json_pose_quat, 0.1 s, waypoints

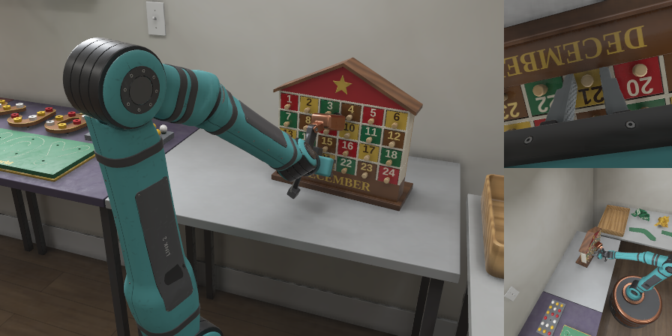R 634 -50 84, 90 4 -44, -5 100 0, 30. Base. Camera -545 -535 671, 77 47 -43, 52 -85 1
{"arm": {"position": [0.634, -0.050, 0.084], "rotation": [0.529, -0.020, 0.848, 0.011], "gripper": 0.030}, "base": [0.000, 0.000, 0.000]}

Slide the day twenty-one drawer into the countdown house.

{"arm": {"position": [0.612, -0.052, 0.084], "rotation": [0.526, -0.020, 0.850, 0.010]}}
